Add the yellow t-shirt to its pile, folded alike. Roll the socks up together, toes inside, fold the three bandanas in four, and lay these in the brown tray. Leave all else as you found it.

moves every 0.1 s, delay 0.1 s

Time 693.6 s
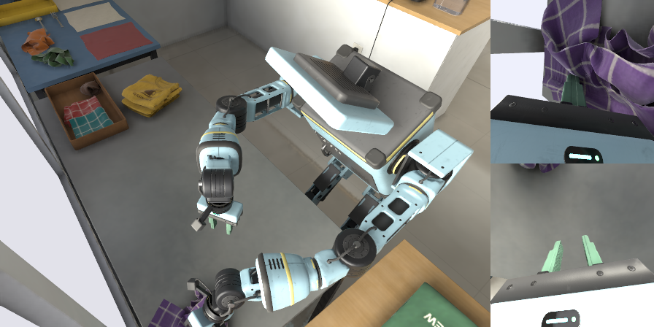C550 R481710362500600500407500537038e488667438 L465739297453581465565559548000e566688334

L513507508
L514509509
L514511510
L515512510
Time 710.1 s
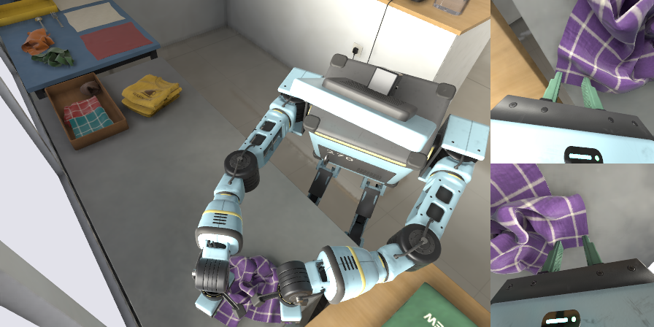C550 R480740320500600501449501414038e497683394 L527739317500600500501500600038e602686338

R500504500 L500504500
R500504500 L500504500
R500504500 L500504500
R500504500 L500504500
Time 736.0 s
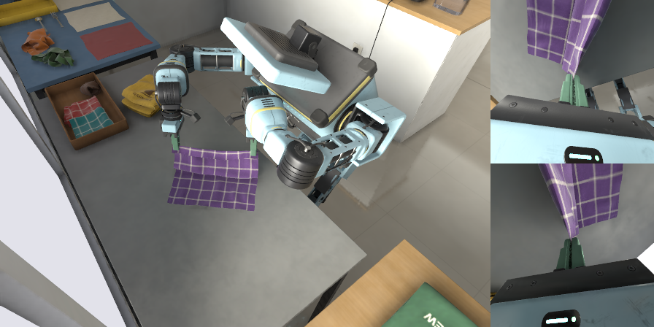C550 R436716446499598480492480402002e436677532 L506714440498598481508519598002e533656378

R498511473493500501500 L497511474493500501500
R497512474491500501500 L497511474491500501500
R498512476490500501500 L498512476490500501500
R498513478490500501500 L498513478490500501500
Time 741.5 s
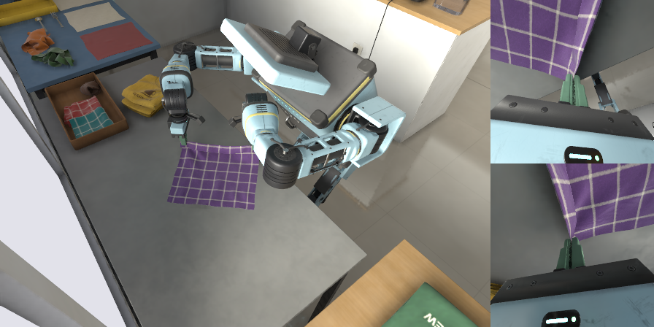C550 R437731468500600500492500400002e437682544 L508730462499600499508501600002e524667387

R499487488 L499487488
R499485485 L499485485
R499485482499500501500 L498485482499500500500
R498486480497500501500 L498486480497501500500
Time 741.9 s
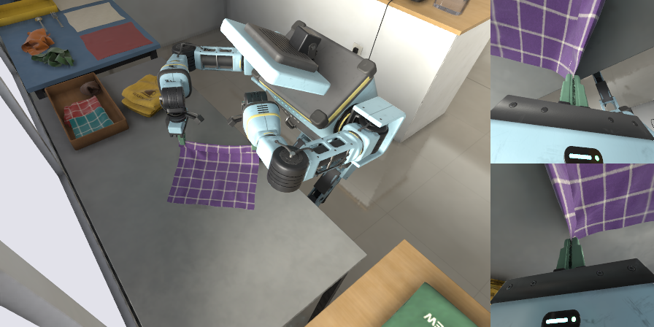C550 R437726463501600500492500400002e436680539 L508724457500600500508500600002e527665382

R497487479496500500500 L498487479497500500500e511488490
R498488477496500500500 L498488477497500500500
R498491476496500501500 L497492476496500500500
R498495476496500501500 L498496475495500500500
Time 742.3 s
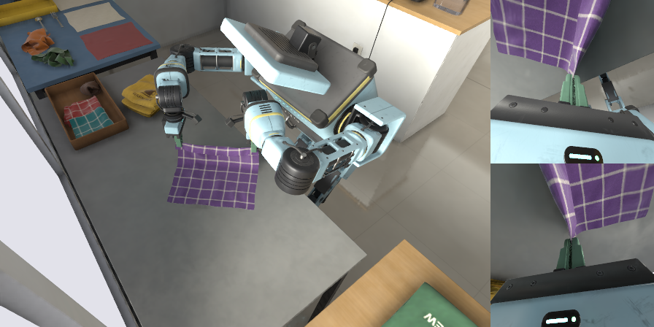C550 R436720454500600495492495400002e436678532 L507718448500600496509504600002e533661377

R497500475495500501500 L497500475494500501500
R497504474493500501500e501501488 L497503475493500501500
R498507474492500501500 L497506475493500501500
R498508475492500501500 L498509475493500501500
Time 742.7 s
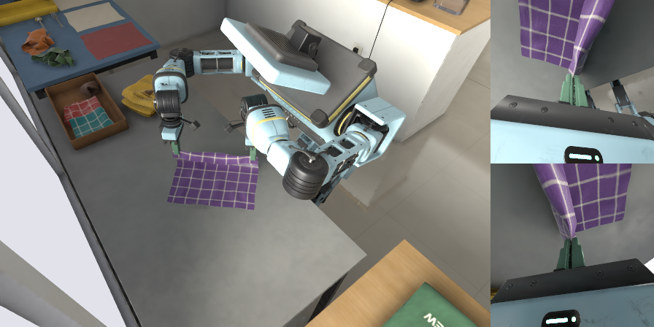C550 R436720443499599488492488401002e436678525 L506718437499599488508512599002e537659373

R498511477492500500500 L498511476492500501500
R497511478492500500500 L498511478492500501500
R498514480492500501500 L498513481492500501500
R498514482493500501500 L498515482493500500500
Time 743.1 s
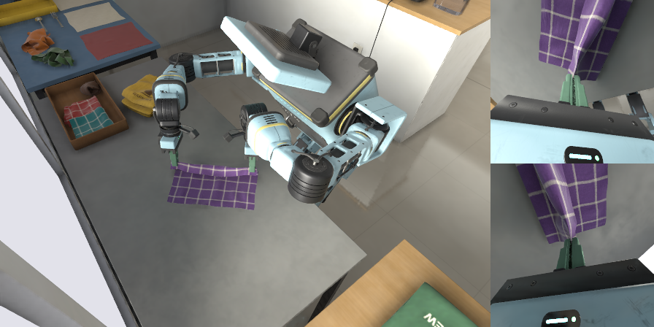C550 R435724433498597476492476403002e436681521 L505722427498597477508523597002e539660370

R499514485494500501500 L498515485494500500500
R499512489495500501500 L499513489495500501500
R500509493496500500500 L500509493496500501500
R500505496 L500505496
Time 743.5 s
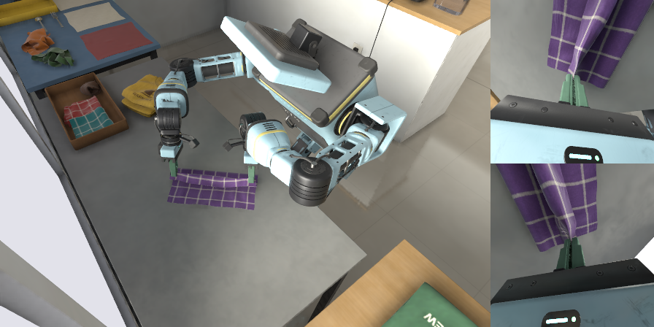C550 R434730426497595468492468406002e437686520 L504729420498595468508532594002e539662370

R499503498499500500500
hold
R500500500 L500501500
hold
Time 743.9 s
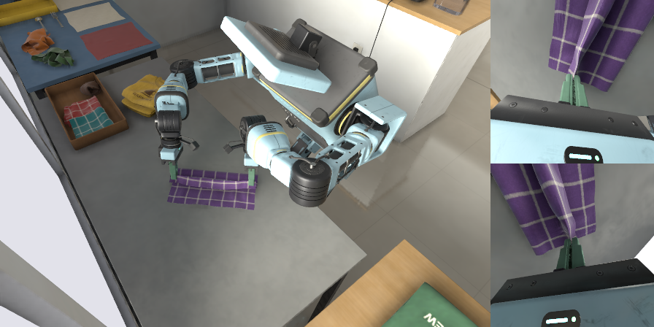C550 R434732425497594466492466406002e437687520 L504730419497594466508534594002e539662370

L500500500
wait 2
R500500499 L500500499
R500501498 L500501498
R500503496 L499503497
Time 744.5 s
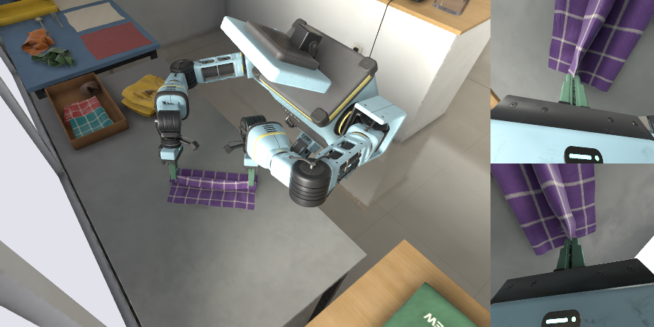C550 R434732425497594466492466406002e437687520 L504730419497594467508534594002e539662369

R499505495 L499505495499500500500
R499506494 L499506493
R500508493 L500507493500500500500
R500510493504499500500 L500509493503500500500
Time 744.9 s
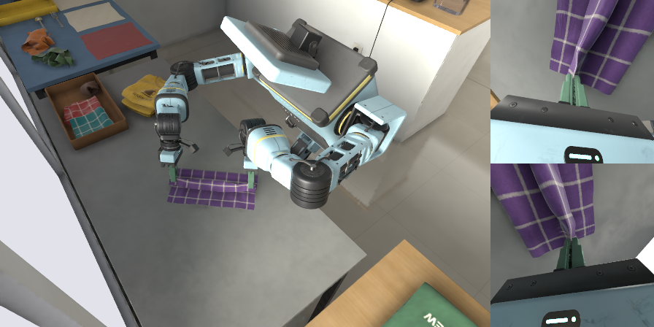C550 R434733423497594466492466406002e437688518 L504732417497594466508534594002e540663369

R499510494508500500500 L499511493507500500500
R499509495511500499500 L499511495511500499500
R499509497512500499500 L500509497513500499500
R499507499513500499500 L500507499513500499500
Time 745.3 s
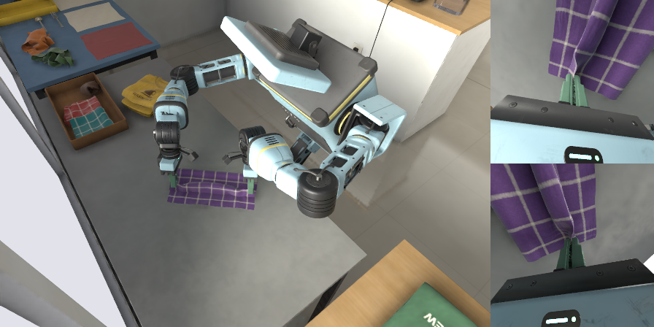C550 R434738420498597476492475403002e439688510 L504736414498597475508525596002e545668364

R500505499514500499500 L500505499512500499500
R500503499512500499500 L500504499511500499500
R500502500509501500500 L500502500509500499500
R500500501506500500500 L500501501506500499500
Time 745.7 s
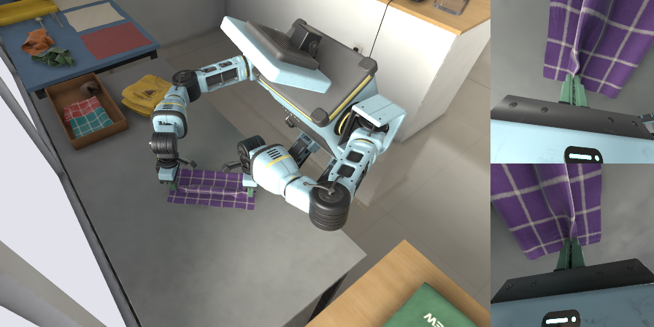C550 R434740420500600494492494400002e443686499 L504739414499600493508507599002e553673358

R500500501504500500500 L500500501503500500500
L500500500502500500500
R500500500 L500500500
hold
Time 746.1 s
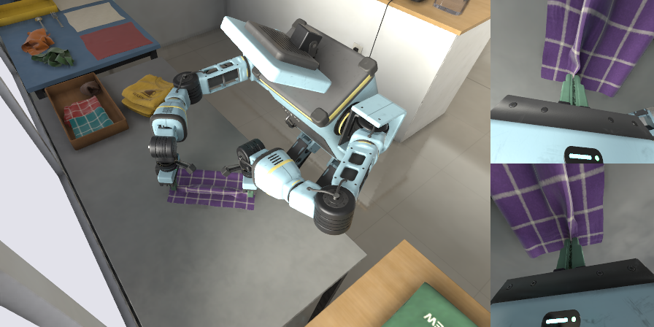C550 R434740420500600501492501400002e444685496 L504739414500600499508501600002e555674357

hold
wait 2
R500501500 L500501500
R500502500 L500502500
R500502500 L500502500
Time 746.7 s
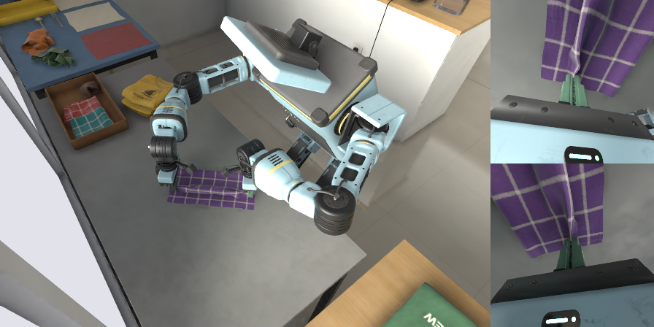C550 R434741420500600501492501400002e444685496 L504739414500600500508500600002e555674357

R500502500
R500502500 L500501500
R500502500 L500502500
R500502500 L500502500
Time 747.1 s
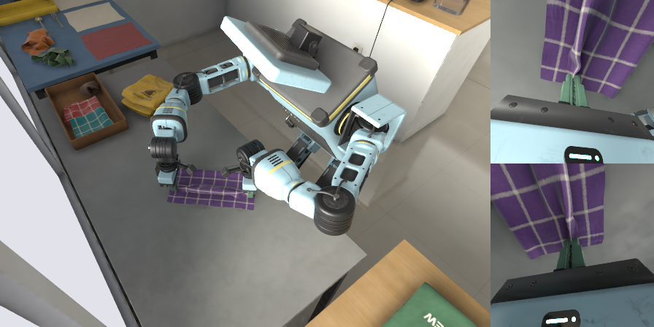C550 R434741420500600501492501400002e444686496 L504740414500600500508500600002e555675357

R500502500
L500501500
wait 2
L500500500
hold
L500501500
R500501499500500500510 L500501499500500500510
R499501496 L500501497
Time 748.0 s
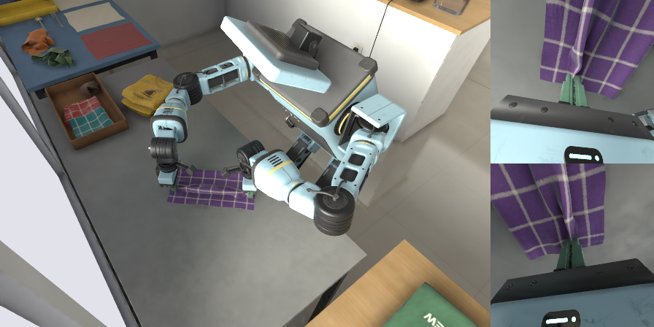C550 R434742420500600501492501400002e444686496 L504740414500600500508500600002e555675357

R499501494500500500511 L500501494500500500518
R499501494 L500501494
R498501495500500500510 L500501494500500500510
R498501494 L500501494
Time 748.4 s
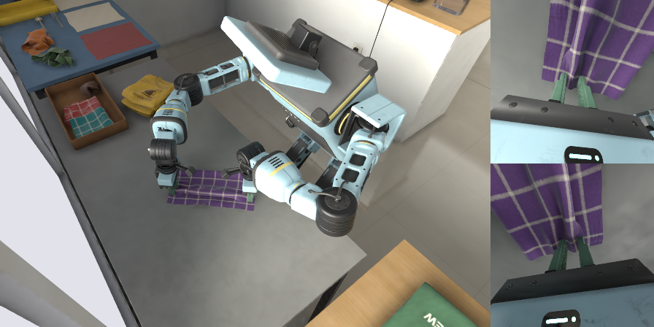C550 R433742418500600501492501400021e445686494 L504740412500600500509500600021e556675356

R498501494500500500509 L500501494500500500509
R498501494 L500501494
R499501496 L500501496
hold
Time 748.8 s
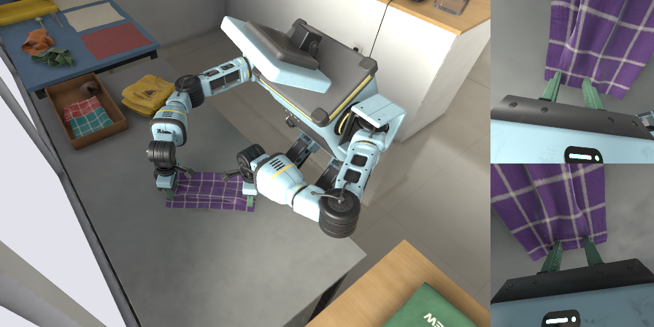C550 R433742416500600501492501400039e447686491 L504740410500600500509500600040e558675355

R499501499 L500500499
hold
hold
L500501500
